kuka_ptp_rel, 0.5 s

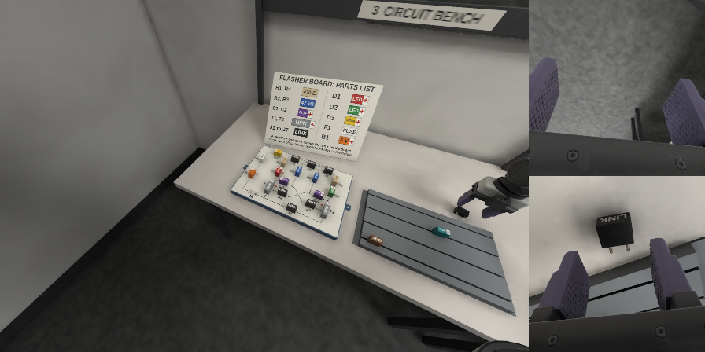R joints 68 113 -89 86 100 -71 -142, 190 -769 40, 0 0 -100, -92 -40 0, 55. L joints 116 62 -100 85 101 -104 64, 526 452 263, 0 0 -100, 64 -77 0, 94. Torso joints 230. Base. Head -25 52. Camera 228 -32 553, 56 -26 -79, -42 -91 0

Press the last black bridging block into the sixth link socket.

R: PTP_REL {A1 -0.05, A2 -0.62, A3 -1.39, A4 -0.69, A5 0.27, A6 1.38, A7 -0.34}
R: GRIP(46.9)
